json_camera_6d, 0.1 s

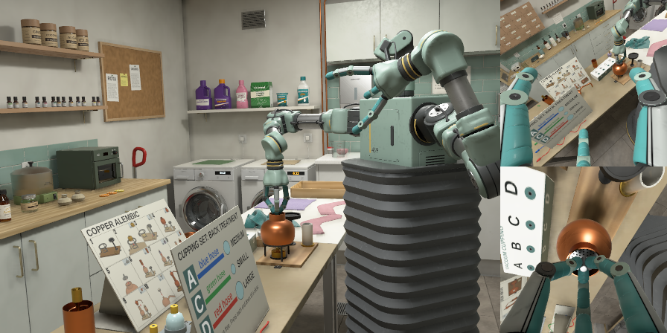R 96 157 1777, 4 99 11, 86 2 -51, 6, tips 0 -11 146, 10 5 146, -10 5 146. L 250 -163 1206, -64 35 69, 64 -25 72, 142, tips 0 82 147, 71 -41 147, -71 -41 147. Base. Camera 569, -4 -99 -13
{"right": {"position": [0.096, 0.157, 1.777], "rotation": [0.508, -0.117, 0.853, 0.860, 0.022, -0.509], "gripper": 0.006, "thumb": [0.000, -0.011, 0.146], "index": [0.010, 0.005, 0.146], "middle": [-0.010, 0.005, 0.146]}, "left": {"position": [0.250, -0.163, 1.206], "rotation": [-0.426, -0.903, 0.060, 0.641, -0.255, 0.724], "gripper": 0.142, "thumb": [0.000, 0.082, 0.147], "index": [0.071, -0.041, 0.147], "middle": [-0.071, -0.041, 0.147]}, "base": [0.000, 0.000, 0.000]}

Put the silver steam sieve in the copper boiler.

{"right": {"position": [0.096, 0.159, 1.777], "rotation": [0.509, -0.118, 0.853, 0.860, 0.023, -0.510], "gripper": 0.000, "thumb": [0.000, 0.001, 0.140], "index": [-0.005, -0.003, 0.136], "middle": [0.006, -0.004, 0.136]}, "left": {"position": [0.250, -0.163, 1.206], "rotation": [-0.427, -0.902, 0.060, 0.641, -0.255, 0.724], "gripper": 0.142, "thumb": [0.000, 0.082, 0.147], "index": [0.071, -0.041, 0.147], "middle": [-0.071, -0.041, 0.147]}, "base": [0.000, 0.000, 0.000]}
